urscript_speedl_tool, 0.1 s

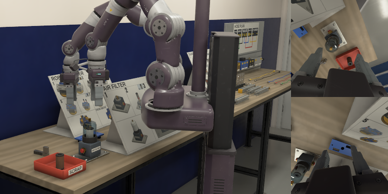R -307 415 1804, 1 100 1, 3 -1 100, 54. L -175 363 1584, 1 100 1, 28 0 -96, 80. Base. Camera 595, 1 21 98, 100 -3 0

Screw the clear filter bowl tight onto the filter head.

speedl(in_tool([0.000, 0.000, 0.000, 0.00, 0.00, 0.00]), a=5) # right
rq_move(109) # right
speedl(in_tool([0.003, 0.003, -0.008, 0.00, 0.00, 0.00]), a=5) # left
rq_move(38) # left
set_base([0.000, 0.000, 0.00])
